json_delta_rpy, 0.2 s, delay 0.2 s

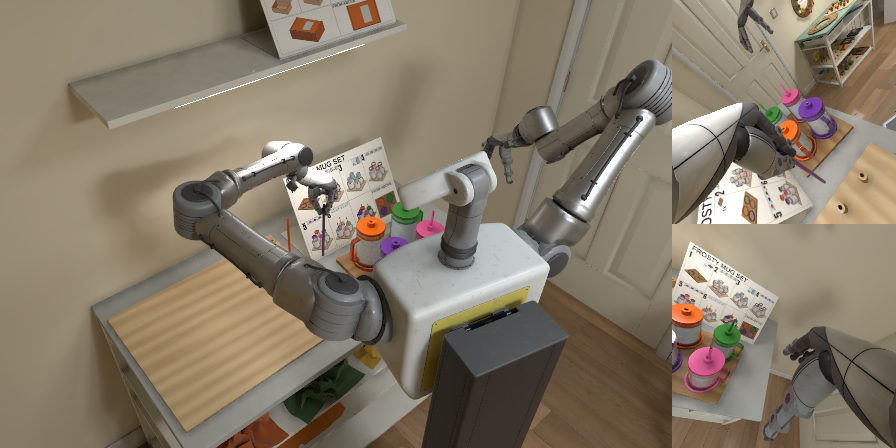R 489 -464 386, 0 0 -100, 100 0 0, 104, tips 9 -10 133, 25 112 135, 7 113 135, -11 113 131. L 624 23 298, 0 -3 -100, 8 100 -3, 0, tips 17 -42 134, 26 -55 136, 7 -57 135, -11 -44 67. Base. Camera -547 536 1320, 69 -33 -64, -42 -91 1

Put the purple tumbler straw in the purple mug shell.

{"left": {"position": {"x": -8.7, "y": -38.0, "z": 21.7}}}
